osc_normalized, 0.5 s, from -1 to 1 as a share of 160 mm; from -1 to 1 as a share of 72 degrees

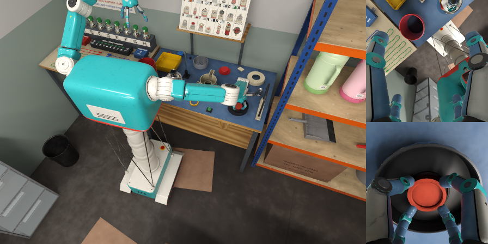R 376 -608 785, 0 -1 -100, -89 45 -1, 52, tips 0 -33 123, 32 0 123, 0 32 123, -32 0 123. L 378 33 1342, -1 0 -100, 0 -100 0, 126, tips 0 73 123, 73 0 123, 0 -73 123, -73 0 123. Base. Camera -633 -616 2019, 52 22 -82, 30 -95 -6

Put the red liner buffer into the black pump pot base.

[0.000, 0.000, 0.000, 0.000, 0.000, 0.000, 0.12, 0.000, -0.060, 0.010, 0.094, -0.006, 0.025, 0.000, 0.094, 0.024, -0.093, -0.006, 0.024, 0.000, 0.000, 0.000, 0.000, 0.000, 0.000, -1.00, 0.000, 0.000, 0.000, 0.000, 0.000, 0.000, 0.000, 0.000, 0.000, 0.000, 0.000, 0.000, 0.000, 0.000, 0.000]
